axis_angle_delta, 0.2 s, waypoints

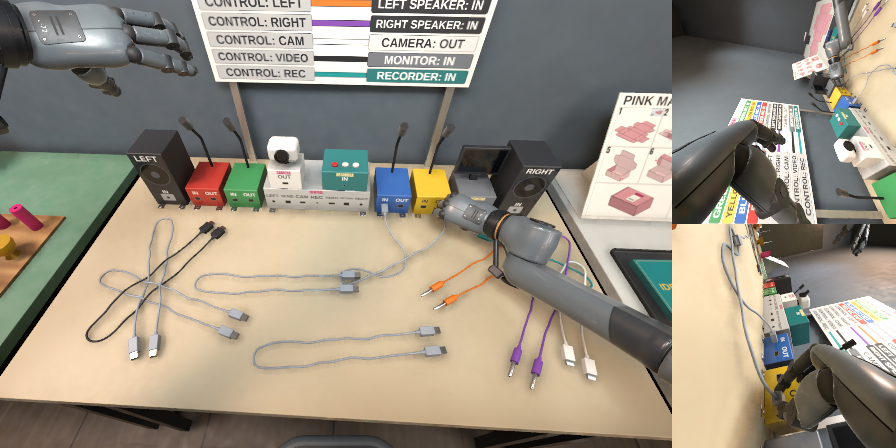R 635 -268 36, 73 6 -68, 29 87 39, 0, tips 10 34 123, 24 55 124, 6 45 63, -14 43 56. L 570 269 402, 74 -5 -68, -18 95 -26, 96, tips 17 13 122, 29 -106 123, 6 -107 125, -18 -107 121. Base. Head 0 50. Camera 123 -1 601, 64 0 -76, 0 -100 0

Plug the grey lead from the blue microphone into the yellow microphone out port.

right position: 1.6 0.1 -0.3; rotation: 0.46 -0.24 0.85 0.1; gripper: 0.1; thumb: 1.0 3.1 -1.4; index: -0.2 -2.7 -1.5; middle: 0.0 0.0 0.0; ring: 0.0 0.0 0.0
left position: 0.3 0.1 -0.2; rotation: -0.29 0.80 0.53 0.7
base: 0.0 0.0 0.0
